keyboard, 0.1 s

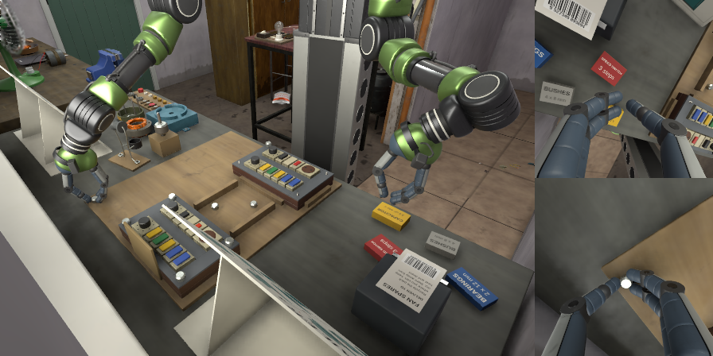R -472 530 667, 1 100 0, 95 -1 31, 9, tips 0 -13 146, 12 12 147, -12 15 148. L 242 428 528, -24 97 -5, -90 -20 40, 5, tips 0 12 146, 12 -10 147, -12 -10 147. Base. Camera 558, -2 59 81, 100 3 0

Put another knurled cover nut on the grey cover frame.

R> x9 thumb 0 2 -1 index 0 -1 -1 middle 0 -2 -1
